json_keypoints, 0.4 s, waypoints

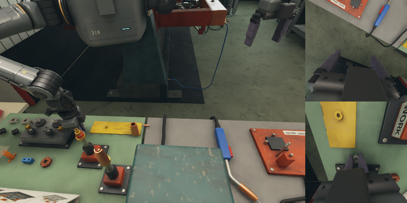R 362 -217 876, 0 0 -100, 100 -5 0, 17. L 375 520 1210, 0 0 -100, 0 -100 0, 94. Base. Camera 840 70 1451, -72 8 -69, 17 98 -6
{"right": {"points": [362.8, -216.2, 995.7, 343.9, -215.7, 875.7, 381.0, -217.6, 875.7]}, "left": {"points": [375.3, 520.2, 1330.2, 375.4, 463.3, 1210.2, 375.5, 577.3, 1210.3]}, "base": [0.0, 0.0, 0.000]}

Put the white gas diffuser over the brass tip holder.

{"right": {"points": [407.5, -194.3, 1120.8, 393.9, -199.4, 1000.8, 421.0, -189.2, 1000.8]}, "left": {"points": [375.4, 520.2, 1330.2, 375.5, 463.2, 1210.2, 375.5, 577.2, 1210.3]}}
